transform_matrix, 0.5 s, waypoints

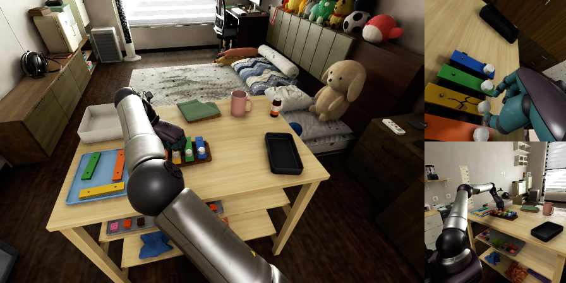R 580 262 87, 0 0 -100, -9 -100 0, 19, tips 15 23 124, 15 71 125, 6 43 74, -10 40 67, -22 39 59. Camera 26 152 611, 75 -4 -67, -5 -100 0
matrix: 0.996 -0.091 0.000 0.580 -0.091 -0.996 -0.001 0.262 0.000 0.001 -1.000 0.087; gripper: 0.019; thumb: 0.015 0.023 0.124; index: 0.015 0.071 0.125; middle: 0.006 0.043 0.074; ring: -0.010 0.040 0.067; little: -0.022 0.039 0.059

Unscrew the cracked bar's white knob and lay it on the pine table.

matrix: 0.996 -0.090 0.001 0.582 -0.090 -0.996 -0.001 0.261 0.001 0.001 -1.000 0.063; middle: 0.006 0.043 0.075; ring: -0.010 0.041 0.066; little: -0.021 0.039 0.059
